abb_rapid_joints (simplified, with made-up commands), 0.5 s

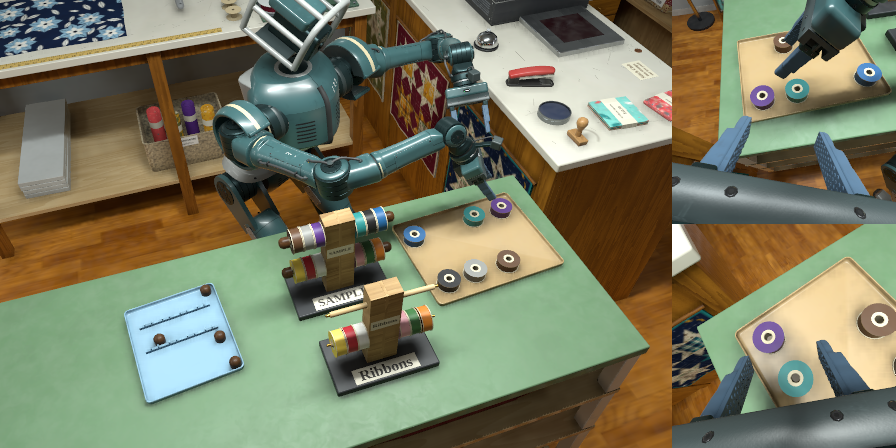R joints 96 -1 -81 65 -104 69 27, 590 131 133, 44 37 -82, 64 -77 0, 69. L joints 69 71 -42 123 -92 72 -3, 465 236 182, 58 -42 -70, -72 -66 -21, 69. Torso joints 241. Base. Camera 1065 -994 1219, -46 51 -73, 75 66 -1
T_ROB_R: MoveAbsJ [95.6,-0.5,-81.4,64.6,-104.4,68.6,27.4], v10, fine, tool0;
T_ROB_R: g_MoveTo 68.6;
T_ROB_L: MoveAbsJ [68.6,71.0,-42.2,122.7,-91.9,72.2,-2.8], v10, fine, tool0;
T_ROB_L: g_MoveTo 68.6;
Set_torso [240.9];
Set_base [0.0,0.0,0.0];

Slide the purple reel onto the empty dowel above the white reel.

T_ROB_R: MoveAbsJ [88.3,-8.1,-85.9,56.6,-112.4,56.2,29.7], v200, fine, tool0;
T_ROB_L: MoveAbsJ [68.6,71.0,-42.1,122.7,-91.9,72.1,-2.8], v10, fine, tool0;
Set_base [0.0,-0.1,0.0];
